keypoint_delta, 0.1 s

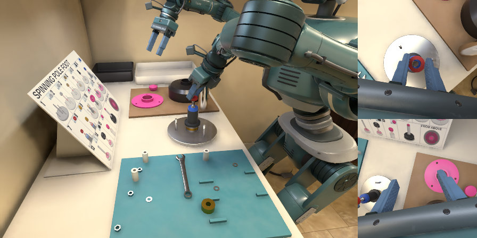R -96 210 876, -42 86 -28, -56 0 83, 71. L 52 319 695, -38 87 32, 66 1 75, 28. Base. Camera 477, 0 52 86, 100 0 0

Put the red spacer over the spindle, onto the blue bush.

R500500500 L500508499482499480518499520
